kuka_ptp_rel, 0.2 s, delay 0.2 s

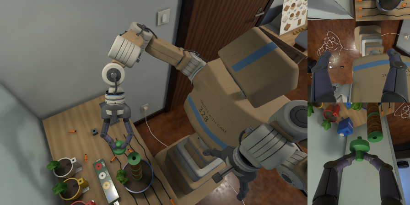R joints 127 26 -91 80 -66 29 9, 495 -88 448, 31 56 -77, -88 48 -1, 11, tips 0 -12 146, 0 15 146. L joints 169 16 -116 106 -68 70 -94, 262 159 458, 0 0 -100, 0 -100 0, 126, tips 0 75 146, 0 -74 147. Torso joints 486. Base. Camera 520 142 1003, -32 -47 -82, -85 52 4

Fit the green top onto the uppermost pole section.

R: PTP_REL {A1 -0.51, A2 -0.76, A3 0.93, A4 1.38, A5 0.36, A6 -0.71, A7 1.35}
R: GRIP(0.0)
